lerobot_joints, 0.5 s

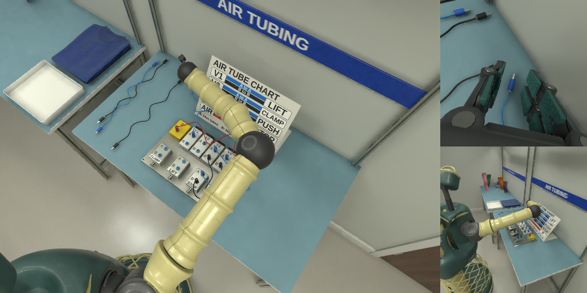R joints 112 42 55 84 84 41 40, 998 -307 89, 60 8 -79, 13 -99 0, 38. Torso joints 576. Base. Camera 90 -446 1191, 43 0 -90, -1 -100 0
{"j1.pos": 111.7, "j2.pos": 42.4, "j3.pos": 55.2, "j4.pos": 83.7, "j5.pos": 84.3, "j6.pos": 41.0, "j7.pos": 40.2, "grip.pos": 34, "t1.pos": 576.0, "forward.pos": 0.0, "left.pos": 0.0, "turn_left.pos": 0.0}

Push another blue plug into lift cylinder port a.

{"j1.pos": 110.8, "j2.pos": 42.3, "j3.pos": 54.7, "j4.pos": 83.5, "j5.pos": 82.3, "j6.pos": 39.6, "j7.pos": 42.5, "grip.pos": 34, "t1.pos": 576.0, "forward.pos": 0.0, "left.pos": 0.0, "turn_left.pos": 0.0}
